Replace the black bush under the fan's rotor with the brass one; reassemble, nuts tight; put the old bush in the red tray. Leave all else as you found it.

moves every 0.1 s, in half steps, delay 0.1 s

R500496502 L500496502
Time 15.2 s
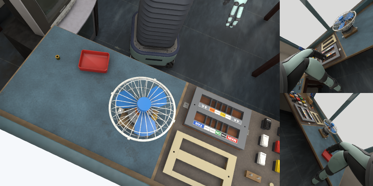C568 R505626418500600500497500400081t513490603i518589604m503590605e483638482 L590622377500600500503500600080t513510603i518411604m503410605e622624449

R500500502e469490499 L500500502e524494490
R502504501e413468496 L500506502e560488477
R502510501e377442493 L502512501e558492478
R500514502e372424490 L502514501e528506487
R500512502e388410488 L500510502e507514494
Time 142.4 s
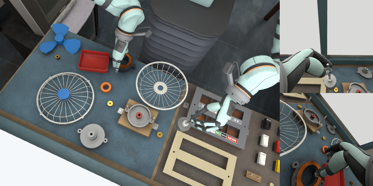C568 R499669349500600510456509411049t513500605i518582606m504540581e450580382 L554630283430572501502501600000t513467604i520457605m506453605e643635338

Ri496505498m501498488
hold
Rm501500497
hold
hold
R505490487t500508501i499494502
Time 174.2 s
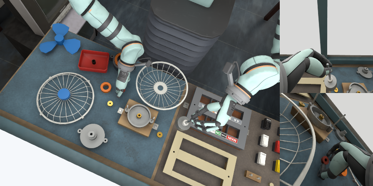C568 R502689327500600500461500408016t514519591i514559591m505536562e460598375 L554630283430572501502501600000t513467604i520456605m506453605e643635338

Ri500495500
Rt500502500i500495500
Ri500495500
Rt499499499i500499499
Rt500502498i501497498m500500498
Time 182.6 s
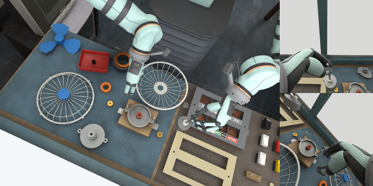C568 R510655320499600495462495408038t513515605i520564605m505566605e461575368 L554630283430572501502501600000t513467604i520456605m506453605e643635338

R468540593498498501500i500499500m501500500e461534549
R468544591498498501500t500506499i500497499m500497499e464538550
R469544585497498502500t500501500i500499500m500499500e468536549
R472540578t500505499i500497499m500497499e474534547
R480534558498500501500t500498500i501500500m500499500e484526533
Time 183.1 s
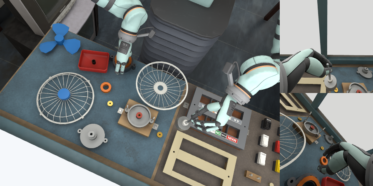C568 R501667343498600493464492407031t513519604i519561605m505563605e451583382 L554630283430572501502501600000t513467604i520456605m506453605e643635338

R488526535e492520520
R496512515m500500501
hold
hold
R501496502
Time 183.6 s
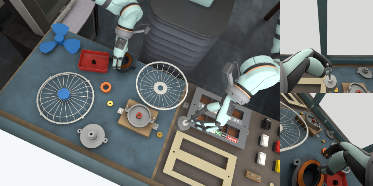C568 R499672350497600492464492407032t513517604i520561605m505562605e448588388 L554630283430572501502501600000t513467604i520456605m506453605e643635338

hold
hold
hold
R503498500
hold
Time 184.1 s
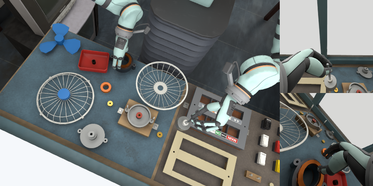C568 R499672350497600492464492407032t513517604i520561605m505562605e448588388 L554630283430572501502501600000t513467604i520456605m506453605e643635338

hold
hold
R501510502
R501522502500498500500e502522506
R500528503e501534516
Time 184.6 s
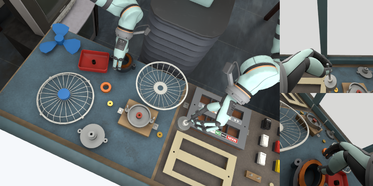C568 R499674350497600492464492407032t513517604i520561605m505562605e448589387 L554630283430572501502501600000t513467604i520456605m506453605e643635338

R500530503
R500528503
R501522502
R502512503
hold
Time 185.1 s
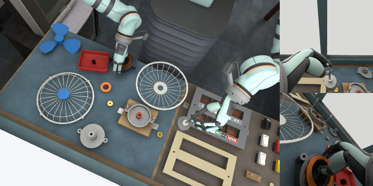C568 R499681350497600493465492407032t513517604i520561605m505562605e449596390 L554630283430572501502501600000t513467604i520456605m506453605e643635338

hold
Rt500502501i500499501m500497500
Rt500504501i500496501m500495500
Rt500505500m500495500
Rt500506500i500494500m500495500
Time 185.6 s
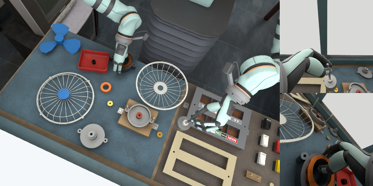C568 R499682350498600492465492407027t513519605i520559606m505558605e449596390 L554630283430572501502501600000t513467604i520456605m506453605e643635338

Rt500506500i500493500m500495500
Rt500505500i500493500m500495500
Rt500505500i500493500m500494500
Rt500506500i499493500m500494500
Rt500508497i499494498m500496498
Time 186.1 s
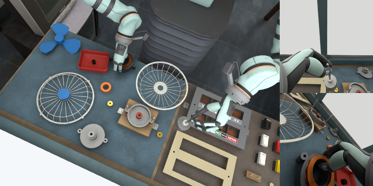C568 R499682350498600492465492407014t513526605i521551606m505552606e449596390 L554630283430572501502501600000t513467604i520456605m506453605e643635338

Rt503525489i497487494m499489494
Rt505538477i496479489m499482488
Rt506541474i495477488m499480488
Ri496476488m500479488
hold
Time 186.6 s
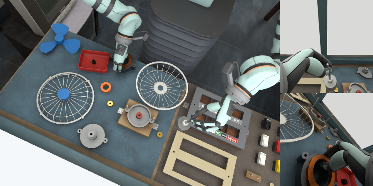C568 R499682350498600492465492407009t512529604i519550606m504550605e449597390 L554630283430572501502501600000t513467604i520456605m506453605e643635338

hold
hold
R500488500512500496500
R499478498523500491500
R500464497521500492500
R502450496514500495500e495446486
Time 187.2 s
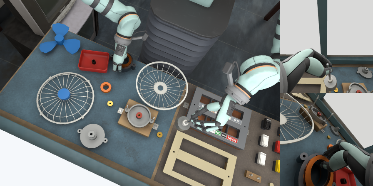C568 R499680350501600501465501406009t512528604i520550606m504550605e449592388 L554630283430572501502501600000t513467604i520456605m506453605e643635338

R505432489e495440486
R507414478e501438487
R516420453502502499500e512440472
R523436428502504499500e527452454
R525446414e535460449
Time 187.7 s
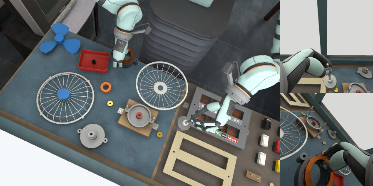C568 R500664344503600507464507407009t513528604i520550606m504550605e449577384 L554630283430572501502501600000t513467604i520456605m506453605e643635338

R524450412501502502500e539468451
R525452414500502500500e541472454
R525458417500502500500e542478456
R524470420500502500500e541488457
R524482422e543500460
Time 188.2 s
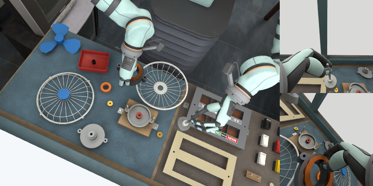C568 R507652320503600507462508408009t513528604i520550606m504550605e459569371 L554630283430572501502501600000t513467604i520456605m506453605e643634339

R524492422e544510462
R522494424e547512462
R520498427e546518465
R518494429499500498500e547518470
R515496445e538516478
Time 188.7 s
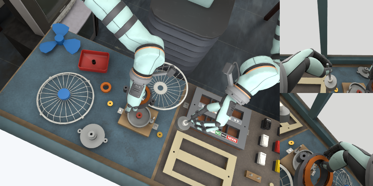C568 R513652298503600508461508408009t513528604i520550606m504550605e471571361 L554630283430572501502500600000t513467604i520456605m506453605e643635338

R509496464e529516482
R503494483e516510489
Re505504497
hold
R499494506
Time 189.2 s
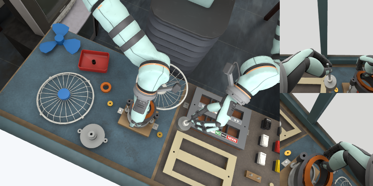C568 R516652288503600507461508408009t513528604i520550606m504550605e477574357 L554630283430572501502500600000t513467604i520456605m506453605e643635338

R501496504500498500500
R501502504496494501500
R500508507494490502500
R500508507496492501500
R501506504
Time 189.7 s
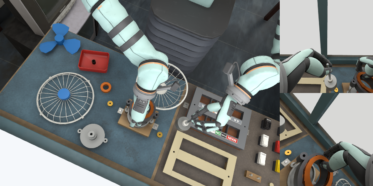C568 R516654289502600504465505406009t513528604i520550606m504550605e476575358 L554630283430572501502501600000t513467604i520456605m506453605e643635338

Lt501488496
R501496504t505540474m500481489
hold
hold
R500496503502502503500
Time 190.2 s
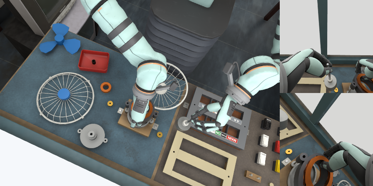C568 R516656289502600503467504406009t513528604i520550606m505550605e476577358 L554630283430572501502501600000t514467604i520456605m506453605e643635338

R500500503503506505500
R500504503
R500504503
hold
hold
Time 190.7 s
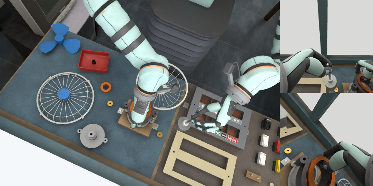C568 R516657289499600504464504407009t511528604i520549605m506551605e478578357 L554630283430572501502501600000t514467604i520456605m506453605e643635338

hold
R501490504
R501482504
R500484503
hold
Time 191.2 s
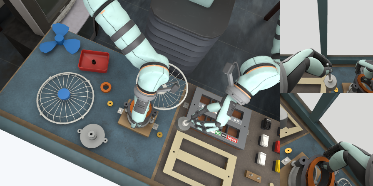C568 R516656289500600505464504407009t511528604i520549605m506551605e478577357 L554630283430572501502500600000t514467604i520456605m506453605e643635338

Rt509540474m498479487
hold
hold
R504492502500506503500
R508490501498512504500
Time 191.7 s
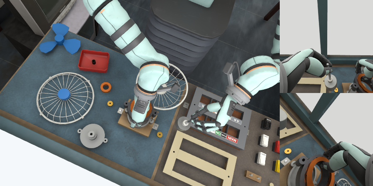C568 R516656289500600504464504407009t511528604i520549605m504550605e478577357 L554630283430572501502501600000t514467604i520456605m506453605e643635338

R507492503498510504500
hold
hold
hold
R495496503504502492500
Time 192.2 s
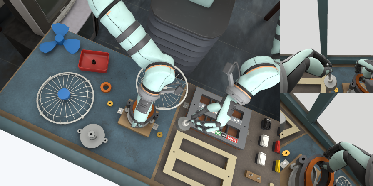C568 R517656288497600503458501409009t511528604i520549605m504550605e480577356 L554630283430572501502501600000t514467604i520456605m506453605e643635338

R491500504506504488500
R492500503504502492500
hold
R501494502
R502494503
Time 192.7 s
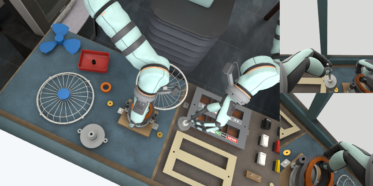C568 R516657288502600505457506410009t511528604i520549605m504550605e479578357 L554630283430572501502501600000t514467604i520456605m506453605e643635338

R502494506
hold
R499494506
R496494505
hold
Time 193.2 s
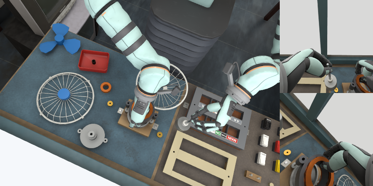C568 R516657289502600505457506410009t511528604i520549605m504550605e479578357 L554630283430572501502501600000t514467604i520456605m506453605e643635338

R497494502
R498496501
R500496500
R501494502
R501494504t509541473m500480488
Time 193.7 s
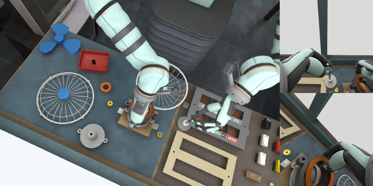C568 R516658288502600505457506410009t511528604i520549605m504550605e479578357 L554630283430572501502501600000t514467604i520456605m506453605e643635338

hold
hold
R501492504
Lt499488495m499507497
R501494504500500500500e505498497
R499502506496500501500e503504498
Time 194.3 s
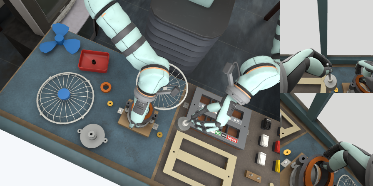C568 R516658289502600505457506410009t512528604i520549605m504550605e479579357 L554630283430572501502501600000t514467604i520456605m506453605e643635338

R501510504491498504500e504512499
R501518504491498504500e506520498
R501524504492500503500e509524499
R499530506494500502500e509530499
R501530504494500502500e510528500
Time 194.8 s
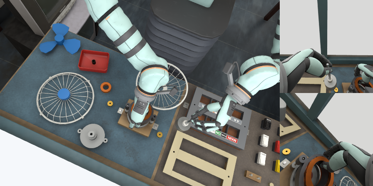C568 R516663289499600498458498409009t512528604i520549605m504550605e480582357 L554630283430572501502501600000t513466604i520456605m505452605e643635339

R500526503e512526496
R500518503e509520499
R500508503e506512498
Re503504498
hold
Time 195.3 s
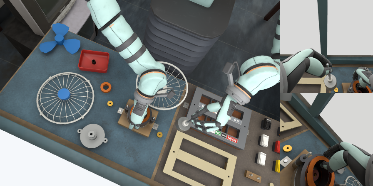C568 R516670289498600495458495409009t512528604i520549605m504550605e481587357 L554630283430572501502501600000t513466604i520456605m505452605e643635338

hold
R501498504t507533482i497482491m500485492
Rt502512496i499494498m500495498
Rt500499500i501500500m500501500
Rt501499500i502500500
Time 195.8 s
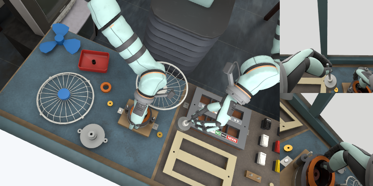C568 R516671289498600495458495409011t511528604i518551606m504551605e481588357 L554630283430572501502501600000t513466604i520456605m505452605e643635338

Rt501498500i501501500m500501500
Rt501498500i500502500m500502500
Rt501494500i501505500m500506500
Rt501491500i500509499m501510500
Rt501494500i500507499m501507500
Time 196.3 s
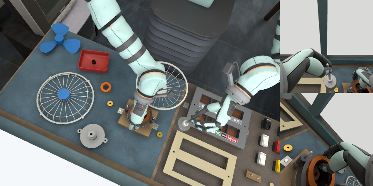C568 R516671289498600496458495409020t512523604i520555606m504556605e481588357 L554630283430572501502501600000t513466604i520456605m505452605e643635338

Ri500504500m501502500
Rt501500500
Rt500501500
hold
hold
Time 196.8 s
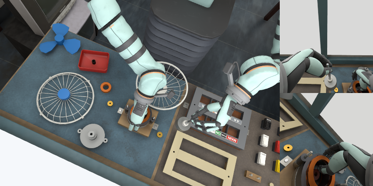C568 R516671289498600496458495409029t513519604i520560606m505560605e481588357 L554630283430572501502501600000t513466604i520456605m505452605e643635338

R500478503
R500458503
R500436503
R492426503t500497500i500502500m500503500e484448501
R463440499503500500500t500491500i500508500m500509500
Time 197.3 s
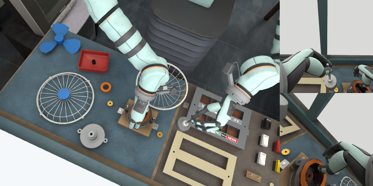C568 R516661289498600495458495409028t513519604i520560606m505560605e479583357 L554630283430572501502501600000t513466604i520456605m505452605e643635338

R432464494i500508500
R413488490503498498500
R403504487503498498500
R406520480
R411534474503500500500 L498496504
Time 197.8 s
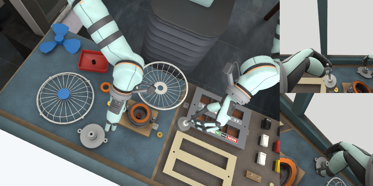C568 R498656286499600498458498409045t512511604i520568606m505568605e469576362 L554630283430572501502501600000t513466604i520456605m505452605e643635339

R422540472504498499500e507530500 L486496508499500496500
R433540474 L469496515496500491500
R450534481 L450496523494500485500
R472524491 L436496527495500482500
R486512498 L432496528493500480500
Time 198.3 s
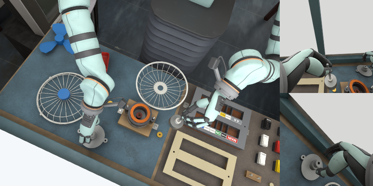C568 R478666279500600501459501409046t512510604i520568606m505568605e470585363 L548631286435576500502503600000t513466604i520456605m505452605e636635336

R498502501500500500500 L431498531492500481500
L433498530492500481500
R502496503 L435498529493500483500e427486490
L437502529496500488500t501489496m499509496e438488495
L443508527e454488493
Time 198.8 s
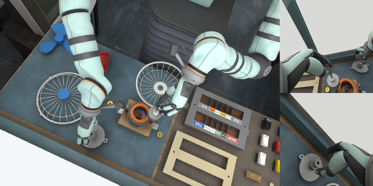C568 R476668278500600501459501409046t512510604i520568606m505568605e471587363 L527632293451587494503509600000t513466604i520456605m505452605e615634334

L463520521e481492494
L484532511
L496534505
L502528503
L504514502
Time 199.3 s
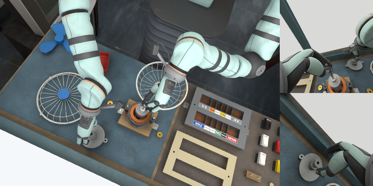C568 R476668278500600501459501409046t512510604i520568606m505568605e471587363 L520640297452588494503509600000t514466604i520457605m505453605e610633334

hold
hold
hold
Lt499489496m500507496
L503494500
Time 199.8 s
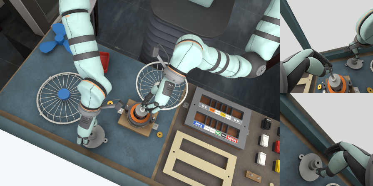C568 R476668278500600501459501409046t512510604i520568606m505568605e471587363 L520641297452588494504509600000t514466604i520457605m505453605e611634334

R503496505
L504494502
hold
hold
hold
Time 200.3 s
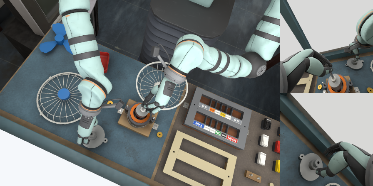C568 R476668279500600501459501409046t512510604i520568606m505568605e471587363 L520641297452588494504509600000t514466604i520457605m505453605e611634334

L500504500
L500514500
L501516502t498489496m500508496
L501514502
hold
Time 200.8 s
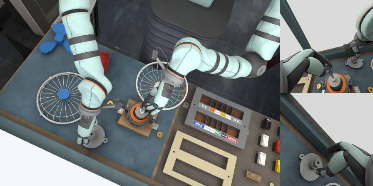C568 R476668279500600501459501409046t512510604i520568606m505568605e471587363 L520645296452588494504509600000t514466604i520457605m505453605e612634335

hold
hold
L502502503
L502510503
L501510502
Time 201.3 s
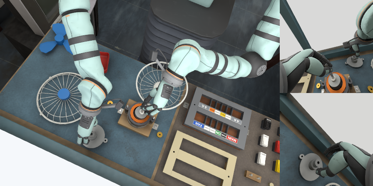C568 R476668279500600501459501409046t512510604i520568606m505568605e471587363 L520647297452588494504509600000t513466604i520457605m505453605e612634335

L501508502
Le504496492
hold
hold
hold
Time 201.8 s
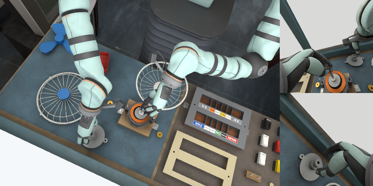C568 R476668279500600501459501409046t512510604i520568606m505568605e471587363 L520649296452588494503509600000t513466604i520457605m505453605e613634334

L496500505
L493506507
L496510505
L500512503
hold
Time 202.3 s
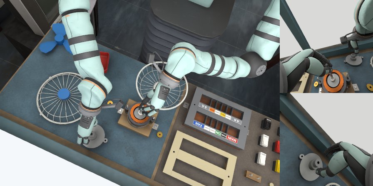C568 R476668279500600501459501409046t512510604i520568606m505568605e471587363 L519651297452588494504509600000t513466604i520457605m505453605e612635335

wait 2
L501498502t498492497i500502500m500507497
Lt499497499i500501500m500502499
Lt500501500i500499500m500499500
Lt500501500
Lt500502500i500498500m500498500
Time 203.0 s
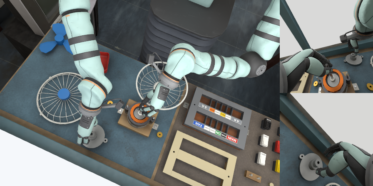C568 R476668279500600501459501409046t512510604i520568606m505568605e471587363 L519652297452588494504509600001t514467604i520456605m505451605e612635335

Lt500502500i500497500m500498500
Lt499506500i500492500m500494500
Lt499508500i500491500m500493500
Lm500496500
Lt500504500i500496500
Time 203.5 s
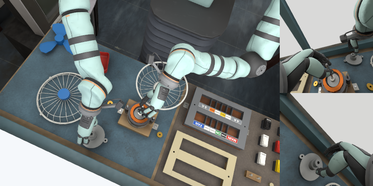C568 R476668279500600501459501409046t512510604i520568606m505568605e471587363 L519652297452588494504509600015t513474604i520448605m505445605e612635335

Li500498500
hold
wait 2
R501512502498490501500 L509482503
R501528502497482500500 L519468503t500503500i500497500m500497500
R503538500 L530466498501500504500t500507500i500493500m500494500
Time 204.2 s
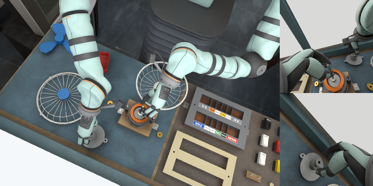C568 R476671278500600500464500407046t512510604i520568606m505568605e471588363 L520650297452588494504509600019t513476604i520445605m505445605e613635335

R502544503500496500500 L543470492503500508500m500494500
R504538502 L559482483504500512500e563496493
R504526502 L569490476504502517500e582492492
R502512503 L573494471505502518500e585492497
L573496471507500517500e584490502
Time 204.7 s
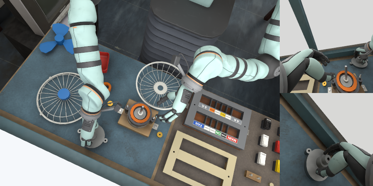C568 R476681278500600500467501405046t513510604i520568606m505568605e476596363 L534645293443582497504506600032t513483604i520438605m505439605e627635335

L571496472507500517500
L568494475507500517500
L556496478505500514500
L539496485502500510500
L520496493502500506500
